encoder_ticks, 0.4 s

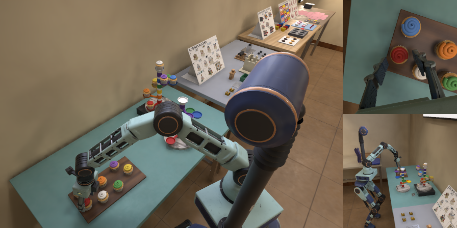R joints -52 52 17 79 -24 41 27, 343 568 74, 13 16 -98, 77 -63 0, 66. Torso joints 327. Base. Camera -244 498 996, 66 -39 -64, -48 -88 4
1458,2636,2237,2945,1780,2516,2355,66,327,0,0,2048

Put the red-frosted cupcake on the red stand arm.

1451,2671,2229,2927,1775,2499,2358,45,327,0,0,2048
